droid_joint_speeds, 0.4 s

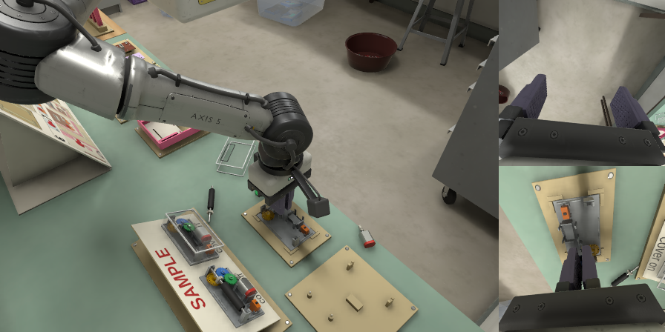R joints 96 43 -122 107 86 -63 62, 486 -221 52, 0 0 -100, 4 -100 0, 6. L joints 88 46 -75 71 84 -102 24, 625 384 253, 0 0 -100, 0 -100 0, 94. Torso joints 304. Camera 786 -500 571, -56 41 -72, 62 79 -3

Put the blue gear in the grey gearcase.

[0.05, -0.03, -0.08, 0.00, 0.03, 0.06, 0.01, 1.00, 0.03, -0.01, 0.00, -0.01, 0.01, -0.03, 0.00, 0.00, -0.016]
